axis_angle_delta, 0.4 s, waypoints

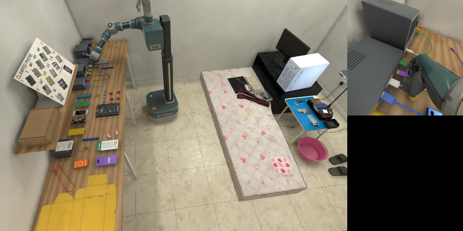R 686 -185 25, 39 -4 -92, -10 -99 0, 3, tips 17 33 106, 18 58 108, 6 45 63, -10 44 55, -22 42 50. Base. Camera 262 1647 1305, -15 -58 -80, -97 26 -1

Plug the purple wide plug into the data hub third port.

position: -0.1 0.0 0.1; rotation: 0.26 0.33 0.91 0.3; gripper: 0.0; thumb: 0.2 1.0 -0.5; index: 0.3 -1.1 -0.6; middle: 0.0 -0.1 0.0; ring: 0.0 0.0 -0.1; little: 0.1 -0.1 0.1
base: 0.0 0.0 0.0
